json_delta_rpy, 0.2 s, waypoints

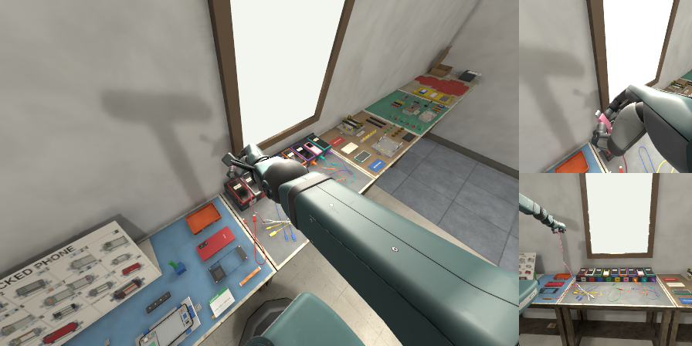R 130 538 463, -41 58 -71, 81 59 1, 6, tips 19 30 106, 19 56 107, 6 45 62. Base. Head 52 50. Camera -13 234 825, 40 51 -77, 79 -62 0

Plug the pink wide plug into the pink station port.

{"arm": {"position": {"x": 28.5, "y": -4.9, "z": 4.5}, "rotation": {"roll": 0.0, "pitch": -0.1, "yaw": -0.6}, "grip": 0.00, "thumb": {"thumb_x": 0.0, "thumb_y": 3.6, "thumb_z": -2.1}, "index": {"index_x": 1.8, "index_y": -9.0, "index_z": -5.9}, "middle": {"middle_x": 0.0, "middle_y": -0.5, "middle_z": -0.8}}, "base": {"forward": -0.6, "left": 0.0, "turn_left": 0.0}, "head": {"pan": -0.2, "tilt": 0.0}}
